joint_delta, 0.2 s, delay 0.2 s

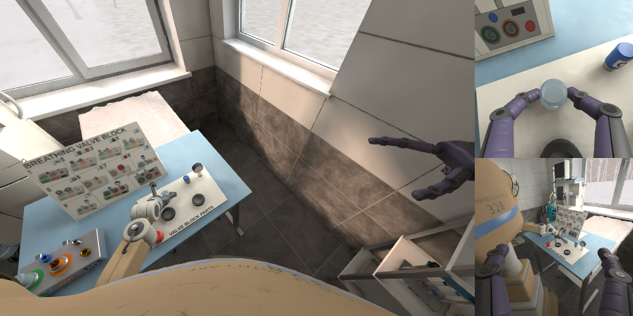R joints 20 78 -8 100 -70 66 132, 301 -305 469, -1 98 -19, 99 -2 -12, 126, tips 0 -74 146, 0 74 147. L joints -12 0 3 92 13 -40 95, 391 365 36, 61 22 -76, 34 -94 0, 34, tips 0 25 146, 0 -25 146. Torso joints 756. Base. Camera 88 3 729, 62 4 -78, 7 -100 0

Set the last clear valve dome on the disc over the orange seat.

R499500501500500500500500 L491501502532501478495484t500488497i500516495 B500500500
